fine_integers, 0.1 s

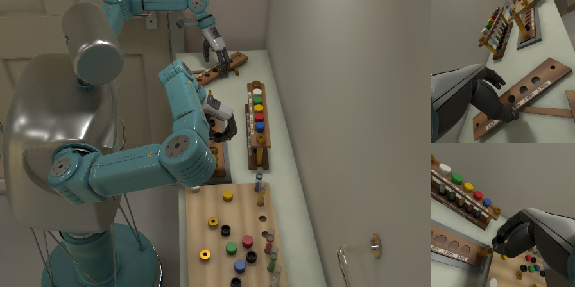R 455 -46 158, 0 0 -100, 97 -23 0, 18, tips 15 29 124, 21 62 125, 4 63 125. L 483 424 48, 0 0 -100, -61 80 0, 68, tips 15 -5 124, 21 -88 126, 5 -88 125. Base. Camera 367 -965 1066, 6 70 -72, 100 -8 0
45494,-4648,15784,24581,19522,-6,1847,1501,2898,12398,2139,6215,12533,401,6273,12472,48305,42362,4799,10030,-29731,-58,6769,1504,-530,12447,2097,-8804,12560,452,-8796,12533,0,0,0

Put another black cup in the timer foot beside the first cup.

45326,428,14799,23802,20452,-18,347,1623,4384,11987,2071,5208,12202,421,5921,12336,48324,42328,4796,10028,-29731,-44,6740,1510,-596,12445,2091,-8761,12549,457,-8751,12533,-5,5,-1
